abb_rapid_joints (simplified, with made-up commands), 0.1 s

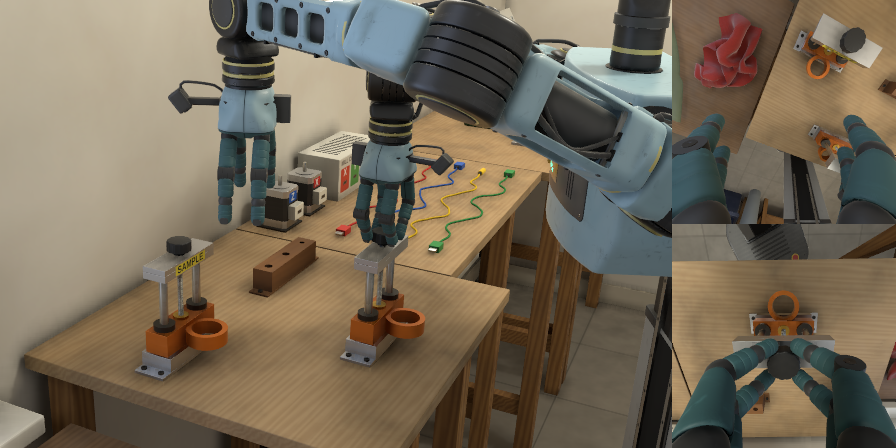R joints 101 33 -93 122 -80 87 -157, 350 -56 1027, 0 0 -100, 41 91 0, 11, tips 18 -13 131, 19 14 131, -19 16 131, -19 -17 132. L joints 121 24 -110 77 -61 90 -42, 524 111 1131, 0 0 -100, 0 -100 0, 112, tips 19 66 131, 19 -66 131, -19 -66 131, -19 66 131. Torso joints 722. Base. Camera 404 1100 1477, 1 -93 -36, -100 -3 4
T_ROB_R: MoveAbsJ [101.4,32.6,-93.2,121.7,-80.4,87.3,-157.4], v10, fine, tool0;
T_ROB_R: g_MoveTo 10.9;
T_ROB_R: Set_thumb [18.4,-13.2,131.2];
T_ROB_R: Set_index [18.6,13.9,131.1];
T_ROB_R: Set_middle [-18.6,16.4,131.2];
T_ROB_R: Set_ring [-18.6,-17.1,131.6];
T_ROB_L: MoveAbsJ [120.9,23.6,-110.1,76.8,-61.2,90.5,-41.8], v10, fine, tool0;
T_ROB_L: g_MoveTo 111.7;
T_ROB_L: Set_thumb [18.6,66.1,131.0];
T_ROB_L: Set_index [18.6,-66.1,131.1];
T_ROB_L: Set_middle [-18.6,-66.1,131.1];
T_ROB_L: Set_ring [-18.6,66.1,131.0];
Set_torso [721.9];
Set_base [0.0,0.0,0.0];

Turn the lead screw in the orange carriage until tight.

T_ROB_R: MoveAbsJ [101.3,32.6,-93.2,121.7,-80.4,87.3,-157.3], v10, fine, tool0;
T_ROB_R: g_MoveTo 0.0;
T_ROB_R: Set_thumb [18.4,-9.2,129.2];
T_ROB_R: Set_index [18.6,8.9,128.1];
T_ROB_R: Set_middle [-18.6,6.3,128.2];
T_ROB_R: Set_ring [-18.6,-6.1,127.6];
Set_base [-0.1,0.0,0.0];
